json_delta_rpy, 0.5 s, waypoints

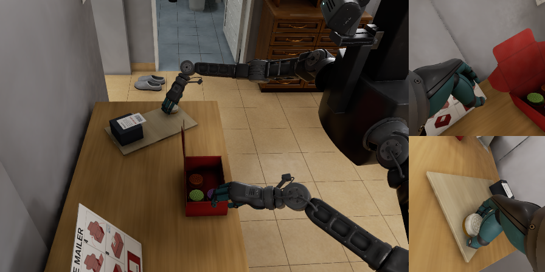R 594 -578 27, 22 -17 -96, 58 81 -1, 67, tips 15 6 124, 21 87 125, 4 88 125, -13 88 122. L 513 193 234, 47 -28 -84, -82 23 -53, 39, tips 15 -20 124, 21 -74 125, 4 -74 125, -12 -75 122. Base. Camera 710 764 1017, -16 -73 -66, -98 18 5

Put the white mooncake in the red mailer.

{"right": {"position": {"x": 0.1, "y": 0.2, "z": -5.1}, "rotation": {"roll": -0.1, "pitch": 0.1, "yaw": 0.3}, "grip": 0.67, "thumb": {"thumb_x": -0.1, "thumb_y": 2.7, "thumb_z": 0.0}, "index": {"index_x": 0.0, "index_y": -3.0, "index_z": -0.1}, "middle": {"middle_x": 0.0, "middle_y": -2.5, "middle_z": 0.0}, "ring": {"ring_x": 0.0, "ring_y": -2.5, "ring_z": 0.0}}, "left": {"position": {"x": 0.2, "y": 0.2, "z": 0.4}, "rotation": {"roll": 0.0, "pitch": 0.2, "yaw": 0.0}, "thumb": {"thumb_x": 0.1, "thumb_y": 0.2, "thumb_z": 0.0}, "index": {"index_x": 0.0, "index_y": -0.1, "index_z": 0.0}, "middle": {"middle_x": 0.0, "middle_y": -0.1, "middle_z": 0.0}, "ring": {"ring_x": 0.0, "ring_y": 0.2, "ring_z": 0.0}}, "base": {"forward": -0.4, "left": 0.1, "turn_left": 0.0}}
